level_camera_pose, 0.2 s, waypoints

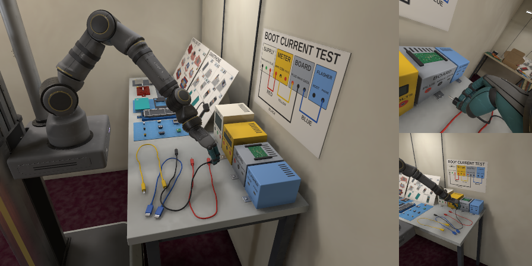R 54 466 662, 32 94 8, 42 -7 -90, 4, tips 14 33 103, 18 48 105, 3 51 106. Base. Camera 541, 1 49 87, 100 -2 0
R514617415532594508542493410004t500500500i500500500m500500500 B500500500

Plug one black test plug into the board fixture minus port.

R521623413532595503528494404000t501519492i500491496m501490495 B501501500
